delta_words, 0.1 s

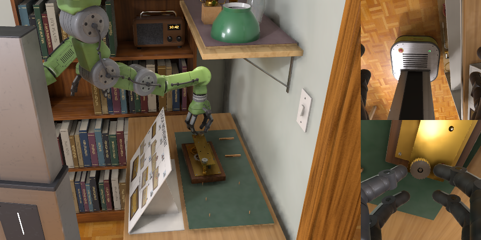R 79 872 1444, 0 100 0, -89 0 -46, 30, tips 18 -23 146, 18 23 146, -18 22 146, -18 -22 146. L -399 725 1520, 0 100 0, 99 0 -11, 126, tips 18 74 147, 18 -74 147, -18 -74 147, -18 74 147. Base. Camera 983, 0 50 87, 100 0 0

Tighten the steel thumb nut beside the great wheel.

R left 6 near 7 ccw 30 open 1t500500500i500500500m500500500r500500500 L right 0 tipaway 0 B500500500
